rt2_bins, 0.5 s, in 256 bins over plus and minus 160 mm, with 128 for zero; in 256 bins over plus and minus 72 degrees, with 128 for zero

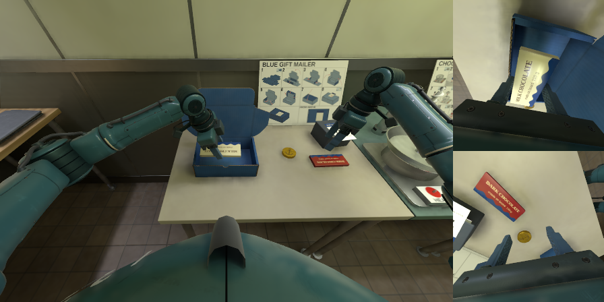R 526 -356 139, 0 21 -98, -89 44 9, 71. L 511 25 118, 15 -30 -94, 99 1 16, 58. Base. Head 0 46. Camera 110 0 514, 70 0 -72, 0 -100 0

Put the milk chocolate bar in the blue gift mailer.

0 142 81 96 110 128 174 75 148 116 67 128 139 129 127 128 128 128 128 128
